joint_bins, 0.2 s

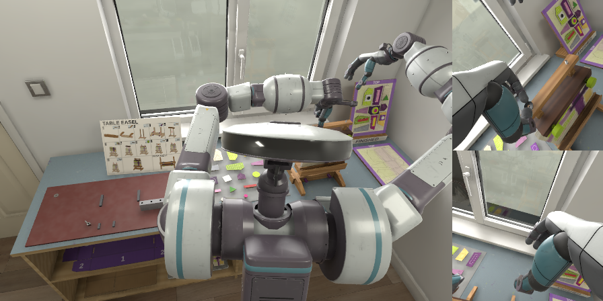R joints 142 58 -110 67 120 -63 3, 847 -463 535, -5 33 -94, 99 16 0, 76, tips 21 10 153, 30 106 155, 6 106 154. L joints 120 -1 -88 85 61 -85 77, 710 -306 388, 1 1 -100, -99 17 -1, 4, tips 24 -40 133, 27 -74 135, 9 -54 86. Torso joints 478. Base. Camera -312 111 1112, 75 0 -67, 2 -100 2

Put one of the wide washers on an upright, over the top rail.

128 128 128 128 128 128 128 163 128 128 128 128 128 128 128 128 128 128 128 128 129 127 129 129 2 128 128 128 128 128 128 128 128 128 128 128 128 128
